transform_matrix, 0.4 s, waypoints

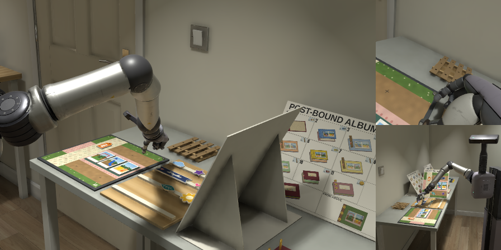R 582 -236 874, 17 46 -87, 94 -35 0, 22, tips 13 15 104, 13 62 105, 5 37 62, -9 34 55. Base. Camera -723 -888 1509, 87 35 -35, 38 -92 3
matrix: 0.303 0.937 0.174 0.582 0.815 -0.349 0.461 -0.236 0.493 0.002 -0.870 0.874; gripper: 0.022; thumb: 0.013 0.015 0.104; index: 0.013 0.062 0.105; middle: 0.005 0.037 0.062; ring: -0.009 0.034 0.055
base: 0.000 0.000 0.000

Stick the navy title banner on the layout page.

matrix: 0.307 0.939 0.154 0.535 0.836 -0.344 0.427 -0.354 0.454 -0.002 -0.891 0.867; gripper: 0.024; thumb: 0.012 0.014 0.104; index: 0.012 0.064 0.105
